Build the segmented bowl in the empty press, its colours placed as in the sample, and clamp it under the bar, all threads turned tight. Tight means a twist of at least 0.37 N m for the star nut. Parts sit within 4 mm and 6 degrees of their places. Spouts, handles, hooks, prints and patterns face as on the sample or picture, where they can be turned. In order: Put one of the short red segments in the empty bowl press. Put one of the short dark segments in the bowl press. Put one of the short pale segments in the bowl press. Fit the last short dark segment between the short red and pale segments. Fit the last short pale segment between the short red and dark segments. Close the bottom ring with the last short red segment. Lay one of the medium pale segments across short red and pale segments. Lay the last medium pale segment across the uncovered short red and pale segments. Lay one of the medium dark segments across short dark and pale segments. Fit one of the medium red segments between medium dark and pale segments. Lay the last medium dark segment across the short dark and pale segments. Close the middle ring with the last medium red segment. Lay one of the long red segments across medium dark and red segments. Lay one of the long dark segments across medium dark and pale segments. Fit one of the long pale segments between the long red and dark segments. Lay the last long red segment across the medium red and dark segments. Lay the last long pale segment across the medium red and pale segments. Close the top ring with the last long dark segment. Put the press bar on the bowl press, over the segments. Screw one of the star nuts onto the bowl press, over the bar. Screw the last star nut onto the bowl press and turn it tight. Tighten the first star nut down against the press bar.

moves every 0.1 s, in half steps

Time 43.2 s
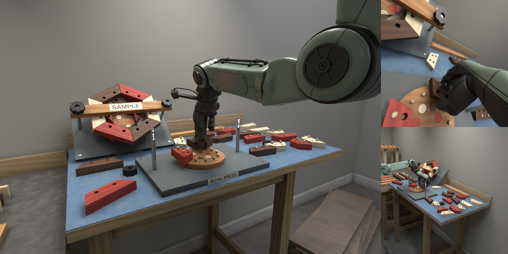C512 R509552434500600500503500600036t519527648i531582650m509583650r487551568e556494329

R500514500
R499514498
R500512497
R502512496
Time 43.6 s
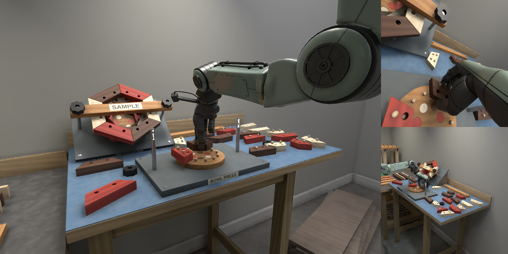C512 R509554434500600500503500600036t519527648i531582650m509583649r487551568e556494329

hold
R500512497
hold
Rt504531491i498484495m498485494
R500510497t501511498i499495499m499495499
R500508497t500499500i500501500m501500500
R500506497m501500500
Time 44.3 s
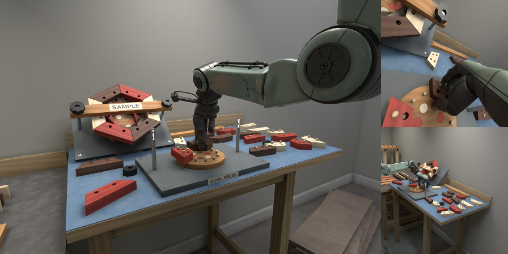C512 R509554434500600500503500600038t519526648i531583650m508584650r487551568e556494329

R502504496i500501500m501501500
R500500497t500500499
R500498497t500498500i500502500m500502500
R502496499t500494500i500507500m499506500r500499503
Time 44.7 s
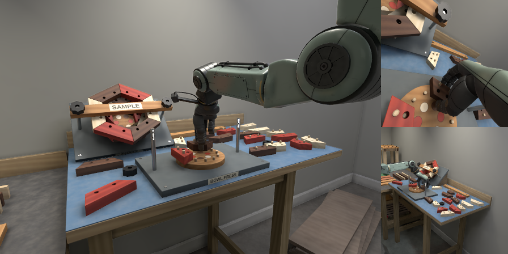C512 R509554433500600500503500600042t519524648i531585650m509586650r487551568e556494329

R502492499t500493500i500511499m499510499r500498507
R506472501t500496501i500508500m499507500r500497508
R514450501501500502500i500503500m500503500r500498508
R538446503500496503500i500499500m500499500
